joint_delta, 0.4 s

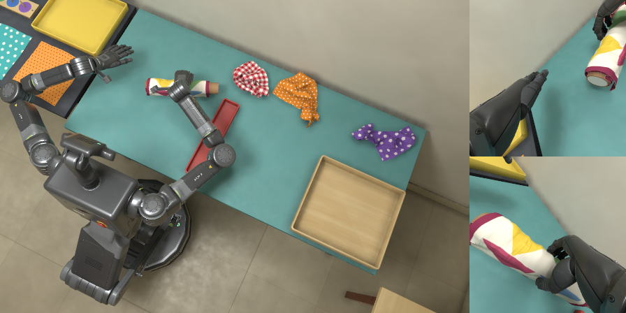R joints 86 26 -67 93 54 -74 38, 603 -34 88, 5 4 -100, 90 42 6, 50, tips 16 12 124, 20 76 125, 4 76 126, -13 76 122, -28 72 109. L joints 87 59 -63 115 62 -77 43, 540 237 132, 9 -1 -100, -98 17 -9, 29, tips 56 -104 75, 27 -143 97, 4 -153 102, -17 -145 97, -40 -123 85. Torso joints 186. Base. Camera -3 -558 1626, 26 11 -96, 42 -91 1

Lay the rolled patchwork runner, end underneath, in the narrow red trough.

R477565522555563548395486t500520497i500490498m500494499r500497499l500500500 L500500500500500500500499t500500500i500500500m500500500r500500500l500501501
